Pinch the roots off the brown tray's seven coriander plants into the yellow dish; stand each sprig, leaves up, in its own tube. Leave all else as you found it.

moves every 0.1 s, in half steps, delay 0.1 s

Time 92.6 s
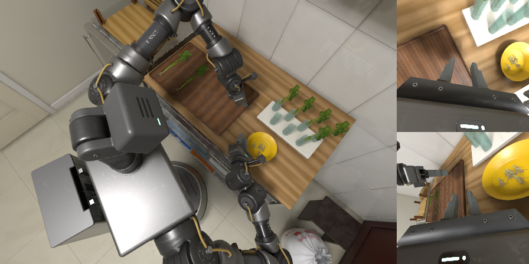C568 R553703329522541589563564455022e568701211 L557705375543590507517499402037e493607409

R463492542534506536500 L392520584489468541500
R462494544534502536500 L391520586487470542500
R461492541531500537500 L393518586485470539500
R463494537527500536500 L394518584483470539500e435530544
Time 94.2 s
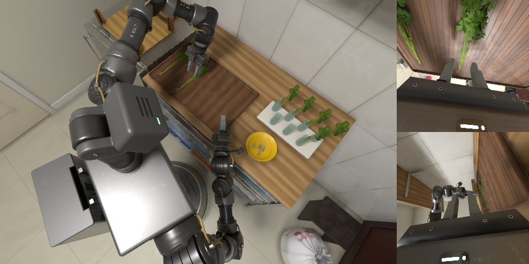C568 R533699350507500600500600500022e537723221 L496716422474593475570500428037e462619429

hold
hold
L499518497500500500497
L497536497500500500496
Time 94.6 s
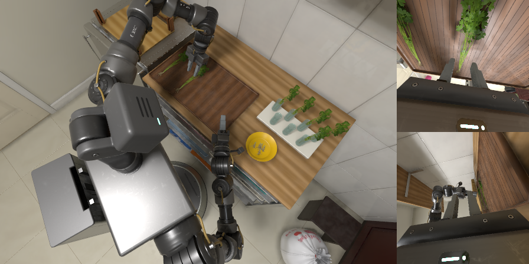C568 R533699350506500600500600500022e537723221 L496716422474593475570500428037e462619429

L497546497
L499542497503498499497
L499536497
L499526497
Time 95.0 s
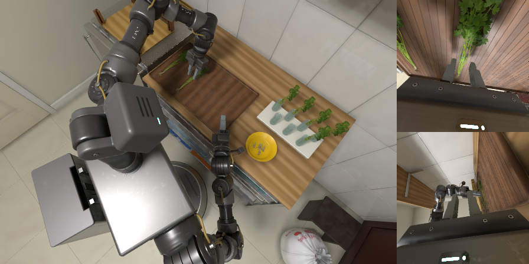C568 R533699350506500600500600500022e537723221 L496723421474593475570500429030e463624429

L500514500500500500500
hold
hold
L500500500500500500497
